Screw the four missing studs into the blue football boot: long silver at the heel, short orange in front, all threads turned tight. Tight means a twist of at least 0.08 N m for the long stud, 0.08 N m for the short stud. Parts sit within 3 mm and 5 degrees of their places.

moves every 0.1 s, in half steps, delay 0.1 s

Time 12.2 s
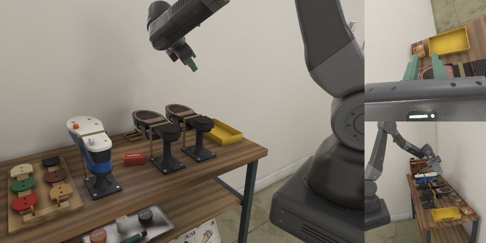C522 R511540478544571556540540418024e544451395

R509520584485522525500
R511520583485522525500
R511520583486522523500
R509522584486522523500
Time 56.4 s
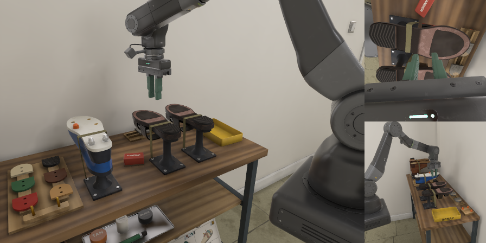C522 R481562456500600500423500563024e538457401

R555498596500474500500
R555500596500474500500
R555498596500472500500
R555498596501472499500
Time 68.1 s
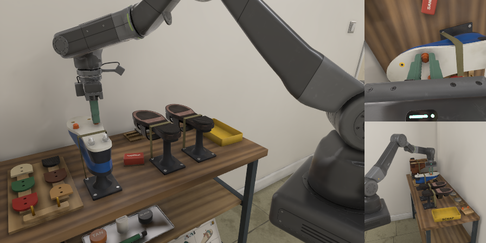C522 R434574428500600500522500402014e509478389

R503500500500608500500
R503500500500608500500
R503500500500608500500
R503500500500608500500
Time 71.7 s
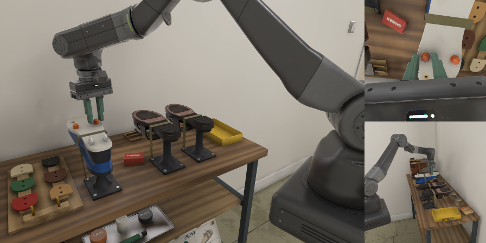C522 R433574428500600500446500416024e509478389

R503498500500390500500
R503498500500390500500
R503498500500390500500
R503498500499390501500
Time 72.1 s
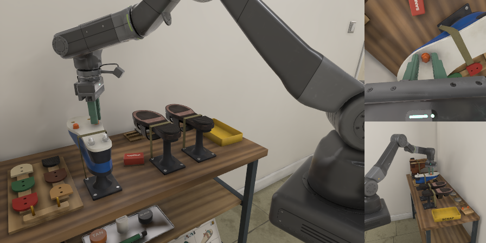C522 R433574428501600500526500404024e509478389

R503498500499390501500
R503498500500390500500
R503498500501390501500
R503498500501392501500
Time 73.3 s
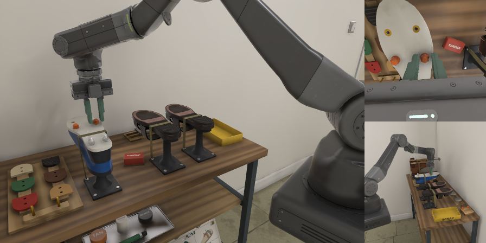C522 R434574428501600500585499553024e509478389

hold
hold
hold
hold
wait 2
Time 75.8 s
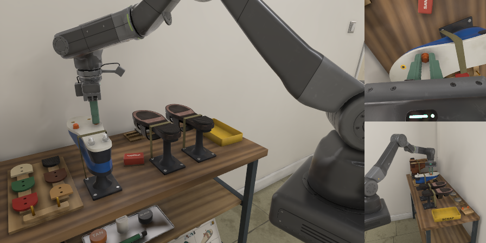C522 R433574428500600500511500401014e509478389

R504498502500610500500
R504498502500610500500
R504498502500612500500
R503498503500612500500
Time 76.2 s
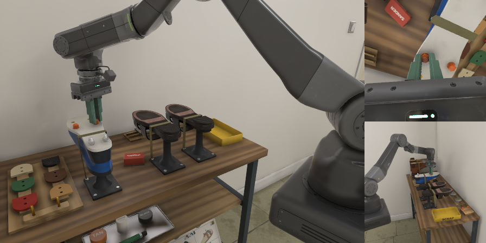C522 R433574427500600500434499425014e509478389

R503498503500610500500
R504498502500610500500
R504498502500610500500
R504498502500610500500
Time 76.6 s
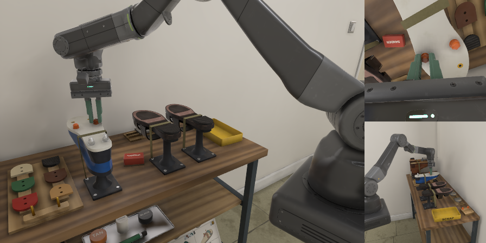C522 R433574427500600500400500499014e509478389

R504498502500610500500
R504498502500610500500
R504498502500610500500
R504498502500608500500
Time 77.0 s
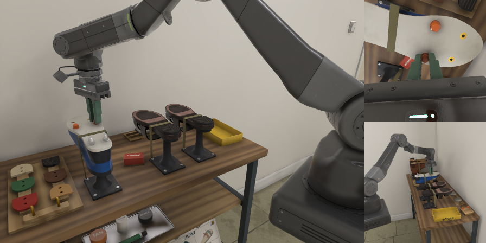C522 R433574427499600500432500573014e509478389

R504498502500600500500
R504498502499586499510
R504498502500552497500
R504498502501518499500
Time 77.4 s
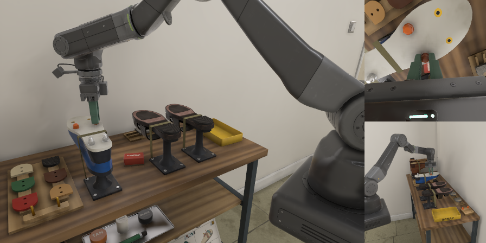C522 R433574428500600499494501600014e509478389

hold
hold
hold
R503498500500494500500
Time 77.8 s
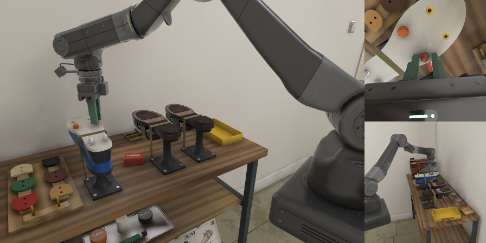C522 R434574428500600500497500600024e509478389

R503498500500464500500
R503498500500430500500
R503498500500406500500
R503498500500396500500
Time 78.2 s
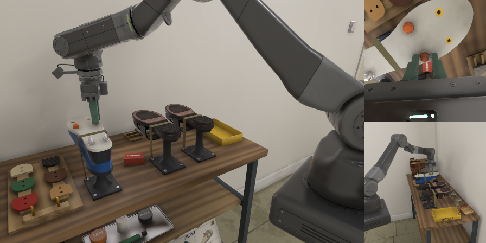C522 R434574428500600500462500592024e509478389

R503498500499392501500
R503496500499390501500
R503496500500390500500
R501498499500390500500
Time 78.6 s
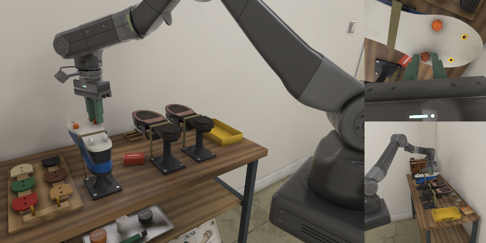C522 R434574428500600500406500535024e509478389

R501498499500390500500
R503498500500390500500
R503498500500390500500
R503498500500390500500
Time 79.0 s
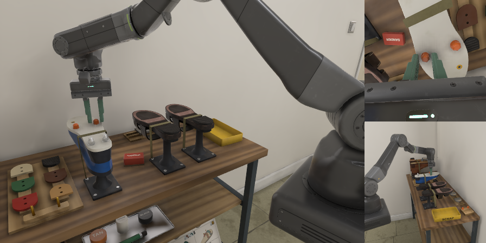C522 R433574428500600500411500454024e509478389

R503498500500390500500
R503498500500390500500
R503498500500392500500
R503498500500392500500
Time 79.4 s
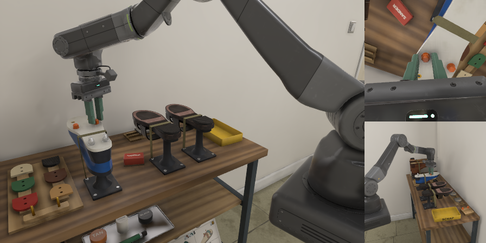C522 R433574428500600500475500403024e509478389

R503498500500390500500
R503498500500390500500
R503498500500390500500
R503498500500390500500
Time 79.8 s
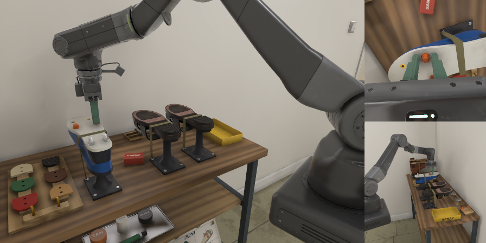C522 R433574428500600500555500416024e509478389

R503498500500390500500
R503498500499390501500
R503498500499390501500
R503498500500392500500
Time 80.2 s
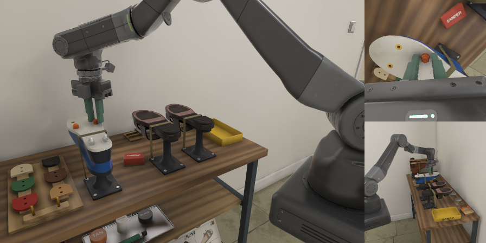C522 R434574428500600500599500485024e509478389

R503498500500402500500
R503498500500416500500
R503498500501450501500
hold
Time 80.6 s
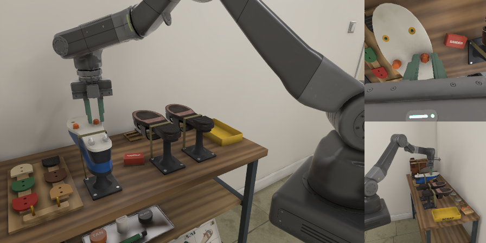C522 R434574428501600500586499550024e509478389

R503496500500498500500
R503498500500500500484
hold
hold
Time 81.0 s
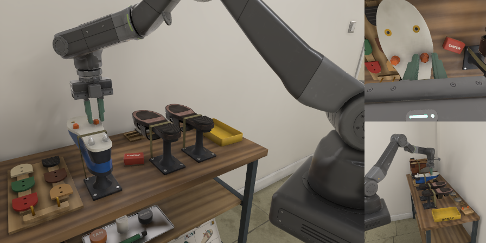C522 R434574428500600500585500553024e509478389

hold
hold
hold
hold
hold
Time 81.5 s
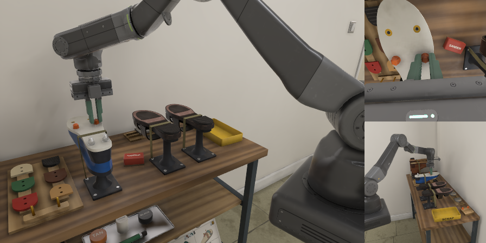C522 R433574428500600500585500553014e509478388

R504496502500536500504
R504496502500574500500
R504496502500594500500
R504498502500606500500
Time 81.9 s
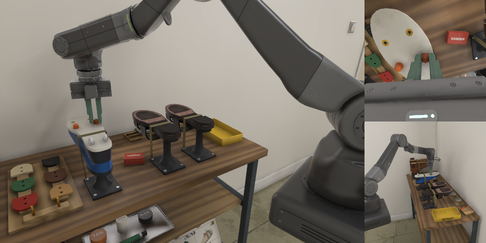C522 R433574428500600500599500510014e509478389

R504498502500610500500
R504496502500610500500
R504496502500612500500
R504498502500612500500
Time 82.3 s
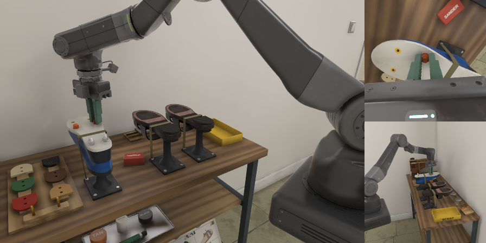C522 R433574428500600500574500433014e509478389

R504498502500612500500
R504498502500610500500
R504498502500610500500
R504498502500612500500
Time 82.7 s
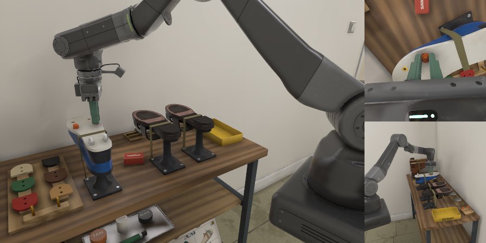C522 R433574428500600500501500400014e509478389

R504498502500612500500
R504498502500612500500
R504498502500610500500
R503498503500610500500
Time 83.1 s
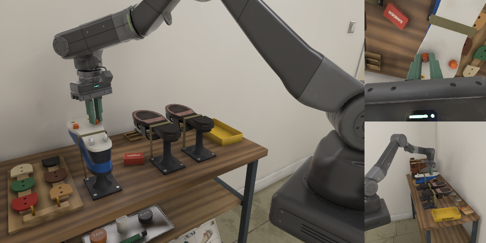C522 R433574427500600500426500432014e509478389

R503498503500612500500
R504498502500612500500
R504498502500612500500
R504496502500610500500
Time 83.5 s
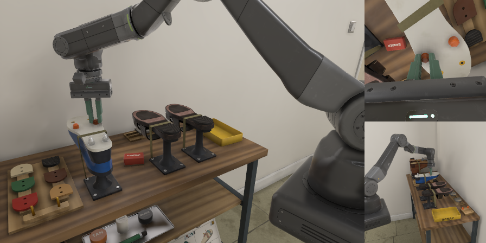C522 R433574427500600500400500509014e509478389

R504498502500610500500
R504498502500612500500
R504498502501612499500
R506496503501610499500
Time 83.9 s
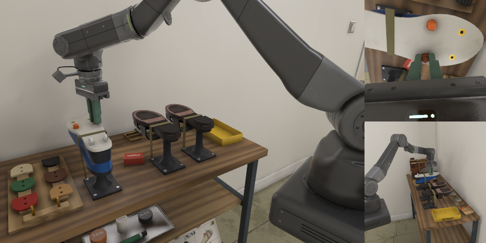C522 R433574427500600500440500580014e509478389

R506498503500600500500
R504498502500586500510
R504498502500552500500
hold
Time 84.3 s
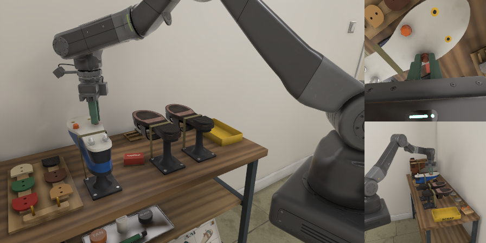C522 R433574428500600500496500600014e509478389

hold
hold
hold
R503498500500494500500
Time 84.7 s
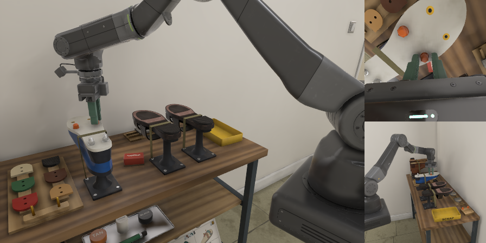C522 R434574428500600500497500600024e509478389

R503498500500466500500
R503496500500432500500
R503496500500408500500
R503498500500394500500
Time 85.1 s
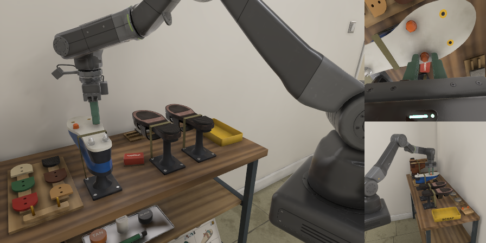C522 R434574428500600500453500588024e509478389

R503498500500390500500
R503498500500390500500
R501498499500390500500
R501498499500390500500
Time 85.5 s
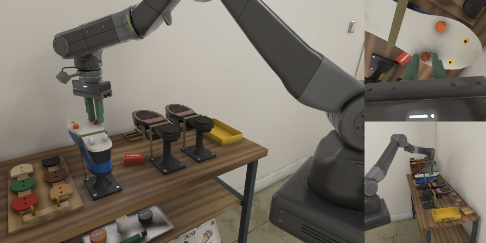C522 R434574428500600500403500524024e509478389

R503498500499392501500
R503498500499392501500
R503498500500390500500
R503498500500390500500
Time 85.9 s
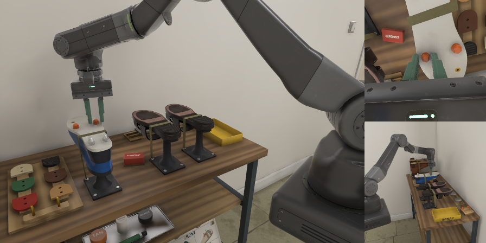C522 R433574428500600500417500445024e509478389

R503498500500390500500
R503498500500390500500
R503498500500390500500
R503498500500390500500
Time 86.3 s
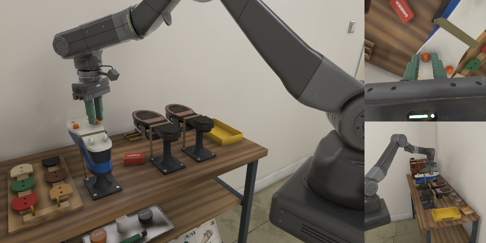C522 R434574428500600500485500401024e509479389

R503498500500390500500
R503498500500390500500
R503498500500390500500
R503498500499392501500
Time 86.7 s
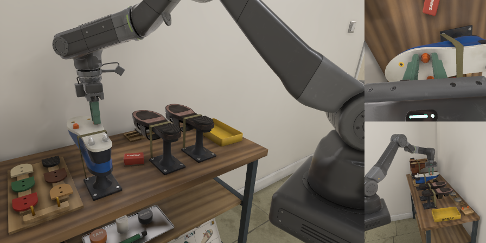C522 R434574428501600500563500423024e509479389

R503498500499392501500
R503498500501390501500
R503498500501390501500
R503498500500392500500
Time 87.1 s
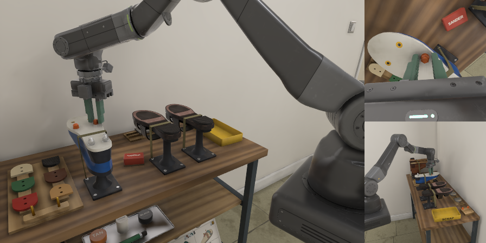C522 R434574428500600500600500495024e509478389

R503498500500400500500
R503498500500416500500
R503496500500450500500
hold
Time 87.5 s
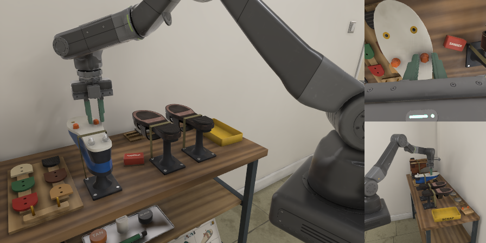C522 R434574428500600500585500552024e509478389

hold
R503498500500500500484
hold
hold
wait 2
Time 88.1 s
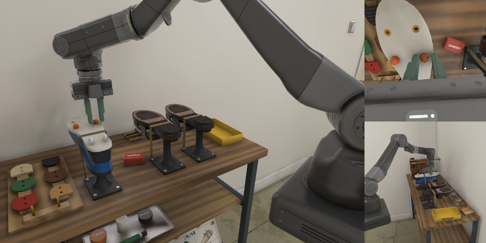C522 R433574428500600500585500553014e509478389

hold
hold
hold
R504498502500536500504
R504498502500574500500
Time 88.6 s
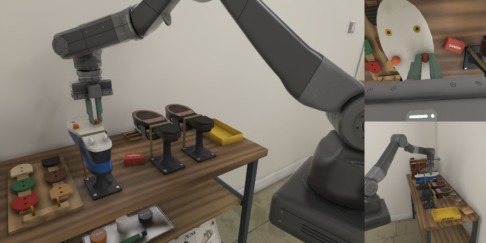C522 R433574428500600500590500544014e509478389

R504498502500596500500
R504498502500606500500
R504498502500610500500
R504498502500610500500
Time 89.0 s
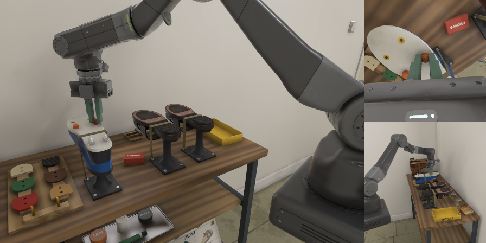C522 R433574428500600500595500469014e509478389

R504498502500612500500
R504498502500612500500
R504498502501610499500
R504498502501610499500
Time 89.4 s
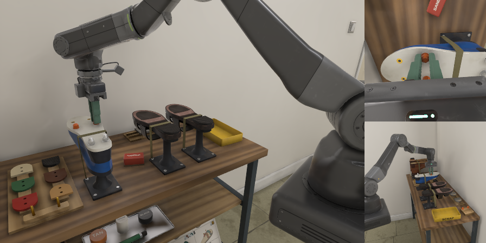C522 R433574428500600500541500409014e509478389

R504498502500612500500
R504498502500612500500
R504498502500610500500
R504498502500610500500
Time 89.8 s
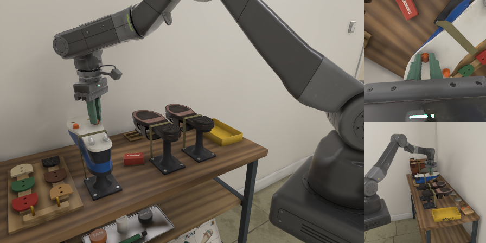C522 R433574427500600500460500408014e509478389

R504498502500612500500
R504498502500612500500
R504498502500610500500
R504498502500610500500
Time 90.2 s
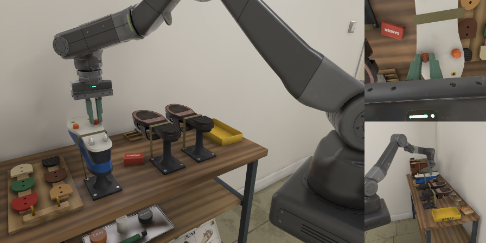C522 R433574427500600500405500468014e509478389

R504498502500612500500
R504498502500612500500
R504498502500610500500
R504498502500610500500
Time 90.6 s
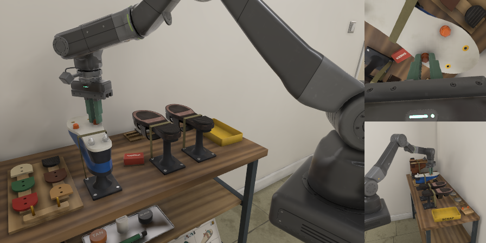C522 R433574427500600500413500549014e509478389

R504498502500612500500
R504498502500610500500
R504498502500600500500
R504498502500586500510
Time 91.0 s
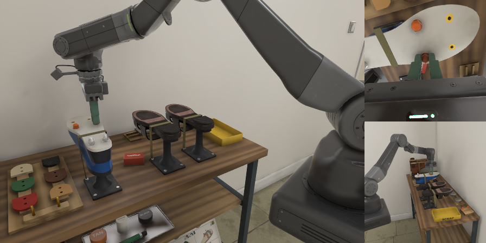C522 R433574427499600500474500597014e509478389

R504498502501552499500
hold
hold
R504498502500500500500
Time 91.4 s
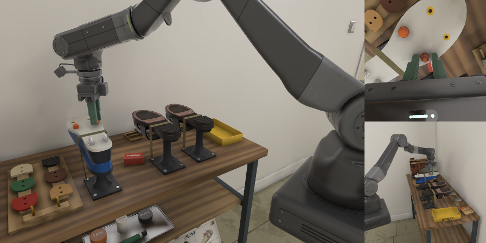C522 R433574428500600500497500600024e509478389

hold
R503498500500494500500
R501498499500464500500
R501498499500430500500
